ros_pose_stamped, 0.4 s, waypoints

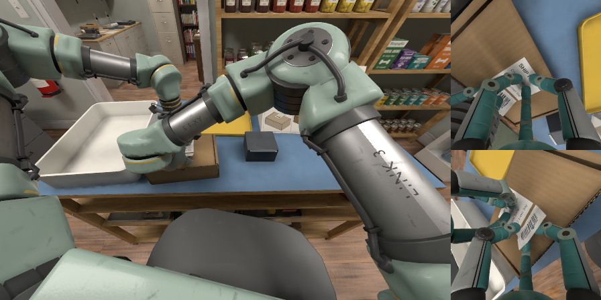R 401 236 103, 59 17 -79, -75 -22 -62, 24, tips 0 -19 146, 16 12 144, -18 10 146. L 472 253 98, 1 0 -100, 96 27 1, 15, tips 0 15 146, 13 -8 146, -14 -7 147. Base. Head 11 47. Camera 102 18 490, 67 13 -73, 19 -98 0
right_pose: {position: {x: 0.4006, y: 0.2363, z: 0.1031}, orientation: {x: -0.755, y: 0.568, z: -0.196, w: 0.263}}
right_gripper: {position: 0.0238}
right_thumb: {thumb_x: 0.0000, thumb_y: -0.0195, thumb_z: 0.1462}
right_index: {index_x: 0.0162, index_y: 0.0115, index_z: 0.1445}
right_middle: {middle_x: -0.0177, middle_y: 0.0101, middle_z: 0.1460}
left_pose: {position: {x: 0.4718, y: 0.2525, z: 0.0977}, orientation: {x: 0.603, y: 0.798, z: 0.002, w: 0.004}}
left_gripper: {position: 0.0146}
left_thumb: {thumb_x: 0.0000, thumb_y: 0.0151, thumb_z: 0.1461}
left_index: {index_x: 0.0129, index_y: -0.0079, index_z: 0.1464}
left_middle: {middle_x: -0.0139, middle_y: -0.0074, middle_z: 0.1466}
base: {forward: 0.0000, left: 0.0000, turn_left: 0.000}
head: {pan: 0.190, tilt: 0.820}

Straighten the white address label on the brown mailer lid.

right_pose: {position: {x: 0.3913, y: 0.2313, z: 0.1101}, orientation: {x: -0.754, y: 0.569, z: -0.197, w: 0.261}}
right_gripper: {position: 0.0295}
right_thumb: {thumb_x: 0.0000, thumb_y: -0.0196, thumb_z: 0.1462}
right_index: {index_x: 0.0258, index_y: 0.0125, index_z: 0.1476}
right_middle: {middle_x: -0.0175, middle_y: 0.0100, middle_z: 0.1470}
left_pose: {position: {x: 0.4716, y: 0.2543, z: 0.0911}, orientation: {x: 0.603, y: 0.798, z: 0.001, w: 0.000}}
left_gripper: {position: 0.0203}
left_thumb: {thumb_x: 0.0000, thumb_y: 0.0209, thumb_z: 0.1481}
left_index: {index_x: 0.0141, index_y: -0.0084, index_z: 0.1466}
left_middle: {middle_x: -0.0154, middle_y: -0.0080, middle_z: 0.1475}
base: {forward: 0.0000, left: -0.0001, turn_left: 0.000}
head: {pan: 0.192, tilt: 0.820}
